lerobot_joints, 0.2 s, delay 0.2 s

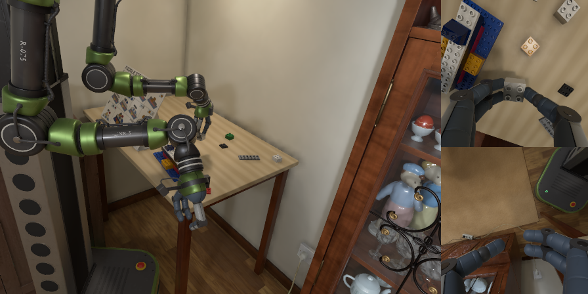R joints -7 -19 116 -43 -81 -114, 370 -278 147, -1 -12 -99, -51 86 -10, 25, tips 0 -22 130, 12 20 130, -12 20 130. L joints 8 -17 109 -30 -68 -126, 381 312 107, -2 -3 -100, 54 84 -3, 25, tips 0 21 144, 12 -22 146, -12 -22 146. Torso joints 764. Base. Camera 384 -860 698, 7 87 -48, 99 -2 11
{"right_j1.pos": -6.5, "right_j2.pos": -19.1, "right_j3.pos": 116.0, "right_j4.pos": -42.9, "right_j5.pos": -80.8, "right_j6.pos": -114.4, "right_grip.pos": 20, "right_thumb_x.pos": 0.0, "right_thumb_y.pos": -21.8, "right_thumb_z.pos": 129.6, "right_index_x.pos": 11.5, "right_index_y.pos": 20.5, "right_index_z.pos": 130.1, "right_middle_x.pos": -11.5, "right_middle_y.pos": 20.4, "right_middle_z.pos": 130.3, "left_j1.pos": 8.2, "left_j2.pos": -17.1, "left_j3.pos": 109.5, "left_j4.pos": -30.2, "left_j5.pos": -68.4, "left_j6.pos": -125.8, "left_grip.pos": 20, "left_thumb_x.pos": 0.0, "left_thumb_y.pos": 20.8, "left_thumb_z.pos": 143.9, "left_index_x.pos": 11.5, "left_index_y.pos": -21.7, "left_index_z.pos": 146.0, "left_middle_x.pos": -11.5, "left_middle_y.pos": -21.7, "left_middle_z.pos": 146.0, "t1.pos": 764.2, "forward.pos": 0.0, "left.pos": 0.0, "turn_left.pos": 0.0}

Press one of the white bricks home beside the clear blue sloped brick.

{"right_j1.pos": -6.5, "right_j2.pos": -19.1, "right_j3.pos": 116.0, "right_j4.pos": -42.9, "right_j5.pos": -80.8, "right_j6.pos": -114.4, "right_grip.pos": 20, "right_thumb_x.pos": 0.0, "right_thumb_y.pos": -22.0, "right_thumb_z.pos": 128.7, "right_index_x.pos": 11.5, "right_index_y.pos": 20.0, "right_index_z.pos": 130.3, "right_middle_x.pos": -11.5, "right_middle_y.pos": 20.0, "right_middle_z.pos": 130.4, "left_j1.pos": -5.2, "left_j2.pos": -33.9, "left_j3.pos": 120.2, "left_j4.pos": -26.9, "left_j5.pos": -58.9, "left_j6.pos": -131.6, "left_grip.pos": 9, "left_thumb_x.pos": 0.0, "left_thumb_y.pos": -2.3, "left_thumb_z.pos": 134.7, "left_index_x.pos": 11.5, "left_index_y.pos": -1.6, "left_index_z.pos": 138.9, "left_middle_x.pos": -11.5, "left_middle_y.pos": -1.6, "left_middle_z.pos": 138.9, "t1.pos": 764.2, "forward.pos": 0.0, "left.pos": 0.0, "turn_left.pos": 0.0}
